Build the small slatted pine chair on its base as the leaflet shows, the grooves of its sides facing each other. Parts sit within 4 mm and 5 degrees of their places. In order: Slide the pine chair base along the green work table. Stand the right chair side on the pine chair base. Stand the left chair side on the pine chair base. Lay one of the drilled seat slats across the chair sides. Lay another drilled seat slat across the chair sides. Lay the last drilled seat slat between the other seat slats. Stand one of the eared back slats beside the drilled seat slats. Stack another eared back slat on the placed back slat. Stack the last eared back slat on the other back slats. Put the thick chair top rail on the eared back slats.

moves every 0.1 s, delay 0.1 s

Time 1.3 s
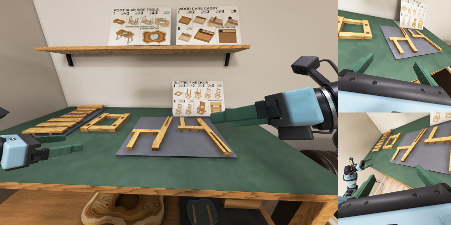C521 R536527315432544559573536558110e603576273 L427557331546541579588494452110e363579236 E507521

R502505512496505496500 L510519512495495502500e492465506
R501504511497505496500e503490502 L509518511496495501500e495470508
R501504512497505496500e506487500 L508518511495495501500e501487515
R501505513496505496500e506487500 L509518512495495501500e508507521
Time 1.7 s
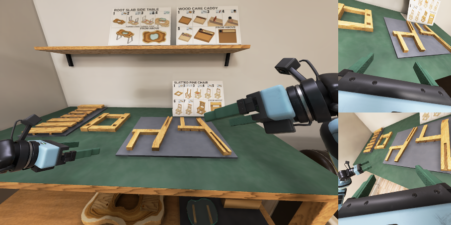C521 R537530321441552562580534549110e603572275 L432566336539548579591492460110e360566240 E507521

R501504510497504497500e504490500 L508515510496496501500e510515520
R501502505499502498500 L504508505498498501500
L501502501
hold
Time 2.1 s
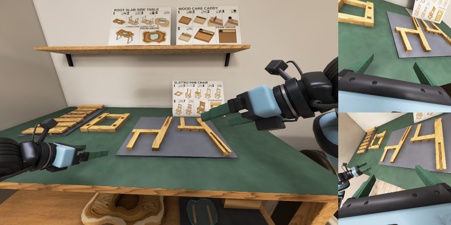C521 R538531324446556562584532544110e605568275 L435571339534552578593491465110e363569247 E507521

hold
R500498500 L500498500
R499492499e507487496 L500492499e503502502
R499484498e511476493 L500483499e506500502
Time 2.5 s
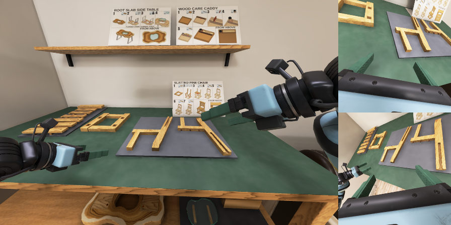C521 R538531324445556562584532544110e605567275 L435571339534552578593492465110e363570247 E507521

R500477498e510470492 L500477499e507495503
R500473499e507468494 L500473500e507491505
R500474501500500500500e505470495 L500474501e506489505
R499478501e504473495 L500477500e505488503
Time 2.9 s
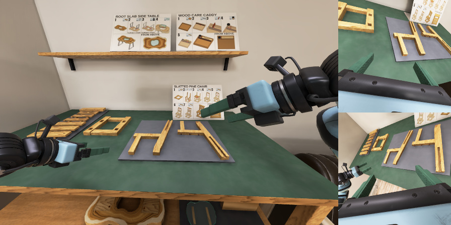C521 R538529326446556563584532544110e609564275 L435569342534552578593492465110e366577252 E507521

R500480500e504476495 L500481500e504487501
R500480500e504477495 L500481500e504487501
R500482501e504478495 L500482500e504488501
R500487501e505482494 L500487501e504489499
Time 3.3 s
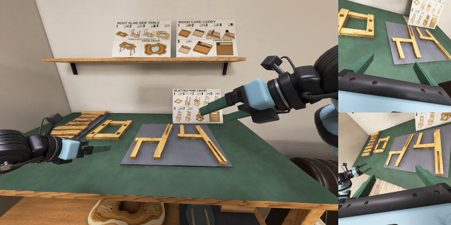C521 R538529329446556563584532544110e611562275 L436569344534552578593492465110e369580255 E507521

Re505489494 Le503495498
R500501500
hold
L500499500
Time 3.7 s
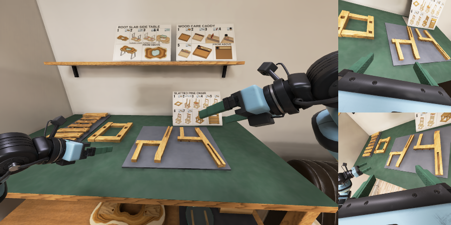C521 R538532330446556563584532544110e613561274 L436572345534552578593491465110e370582256 E507521

hold
R500499500
B506502497
B517506492
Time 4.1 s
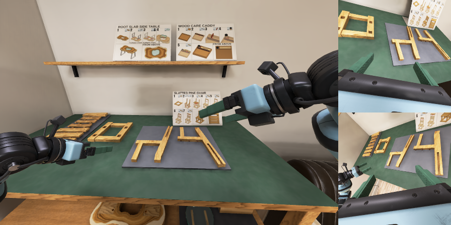C521 R538532330446556563584532544110e613561274 L436571345534552578593492465110e370582256 E507521

R500501503499500500500 B530510485
B542514480
L500502503 B551517475
B555518473
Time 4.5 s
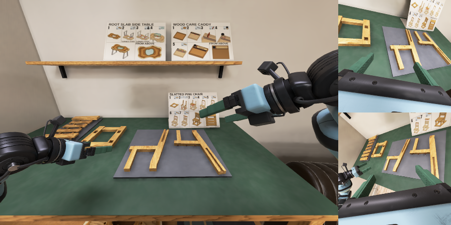C521 R538532330446556563584533544110e612561273 L436571345534552578593492465110e370582252 E507521

B557518472
B557518472
B554517473
B546515477
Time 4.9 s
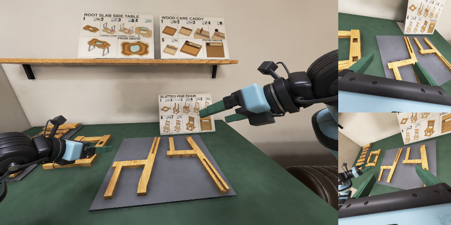C521 R538532330446556562584533544110e612561272 L436571345534552578593491465110e370582251 E507521

B536512482
B524508488
B512504494
hold
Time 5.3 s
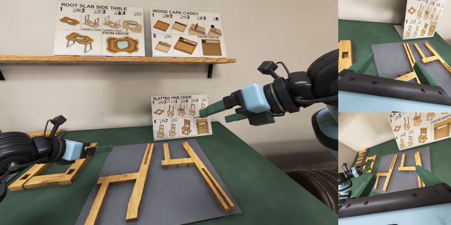C521 R538532330446556562584533544110e613561273 L436572345534552578593491465110e370582254 E507521

hold
hold
hold
hold
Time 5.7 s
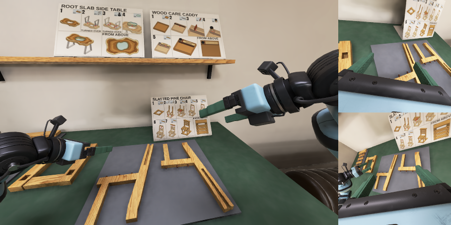C521 R538532330446556563584533544110e612561274 L436571345534552578593491465110e370582256 E507521

hold
hold
E504501
E524504
E555508
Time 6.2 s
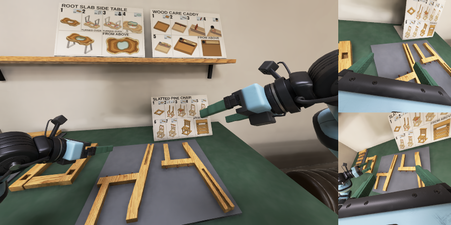C521 R539532330446556563584533543110e613561273 L437571346535552578593491464110e370582257 E508521

E587513
E607516
E608516
E588513
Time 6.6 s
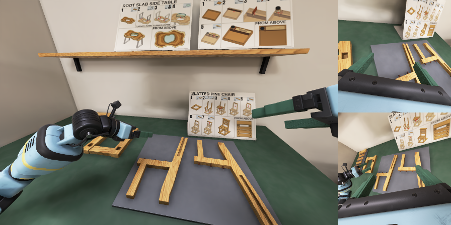C524 R573530311472556578594533510110e621560232 L483570363560552560574491433110e389581303 E529524

E554508
hold
hold
hold
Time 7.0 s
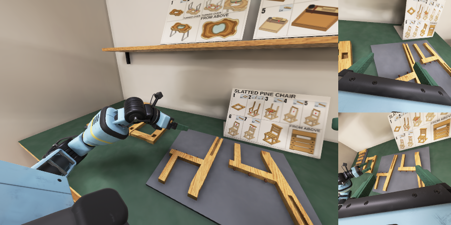C526 R591530292492556582594533487110e619559204 L516569364573552544556491417110e410580329 E543526

hold
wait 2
L499487501500499500492
L498473502499499501479
L498460503498498502500
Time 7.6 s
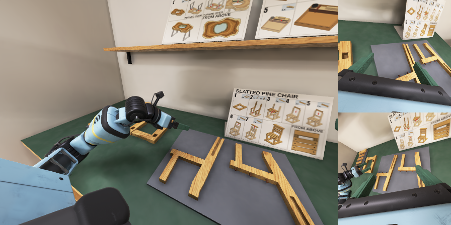C526 R591530292492556582594533487110e619559203 L516567364573552544556491417108e412580330 E543526

L497453504498498502482
L497449505499498502500
L496449505499498502500
L495449507497496503500
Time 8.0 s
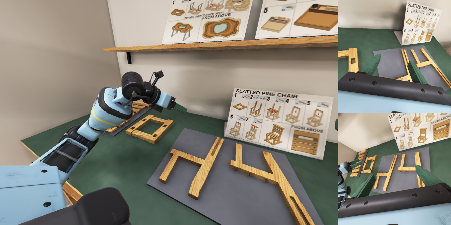C526 R591530292492556582594533487110e619559203 L515548366570555545558491419076e421571337 E543526

L493454511496495505500
L489465517495492507500
L485479523493489509500e511465505
L483492526492488509500e498467501
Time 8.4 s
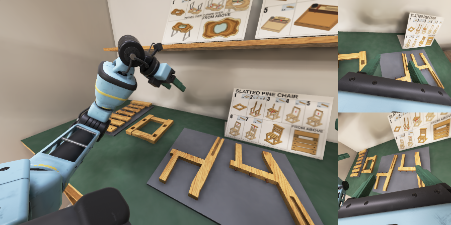C526 R591530292492556582594533487110e618559203 L512529371562563547565491425076e433557343 E543526

L481500526492488509500e495472499
Re500499500 L482507526492488510500e496478498
L483514526493488510500e496483499
L484528525494490508500e492498498
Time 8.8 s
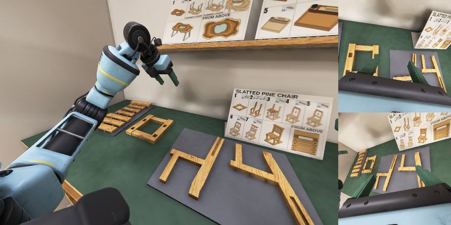C526 R591530292492556583594532487110e619559203 L504528383543577547579494439076e433544343 E543526

L487540521496493506500e488511498
L490549516497495504500
L494550511498497502500
L495550509499498501500
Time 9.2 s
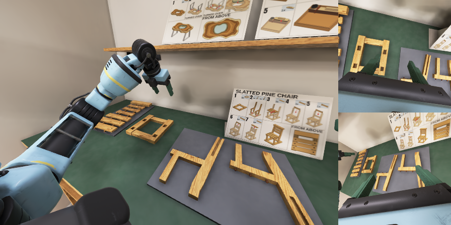C526 R591530292492556582594533487110e619559203 L499545392529584546586498449076e428547342 E543526

L495551509499498501500
L494552510499499502500
L495551510499499502500
L495550509499498501500
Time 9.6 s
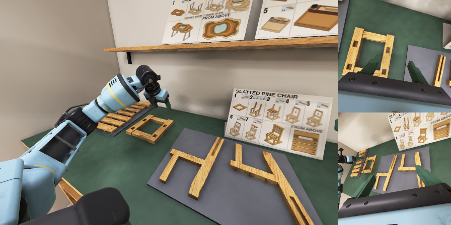C526 R591530292492556582594533487110e619559203 L496567396526585545587499451076e421555340 E543526

L495547509499498501500
L496538507
L497527505
L498514503
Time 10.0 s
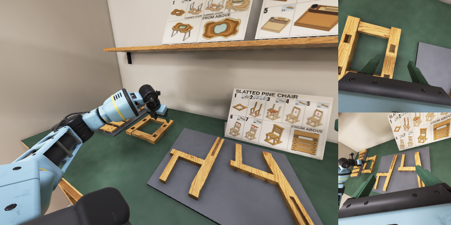C526 R591530292492556582594533487110e619559203 L494587399524587544588500453076e417561338 E543526

hold
hold
hold
hold
L498508498500499501500
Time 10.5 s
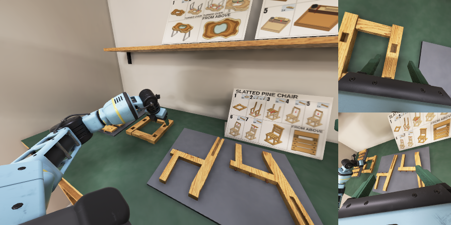C526 R591530292492556582594533487110e619559203 L494591400524586544588500453076e416561338 E543526

L496517496
L495521496
L494521496
L495522497500499501500
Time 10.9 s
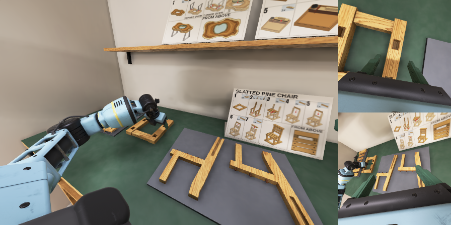C526 R591530292492556582594533487110e619559203 L492598399523587544589500454076e414562336 E543526

L497522498
L500519499
L500516499
L500510500
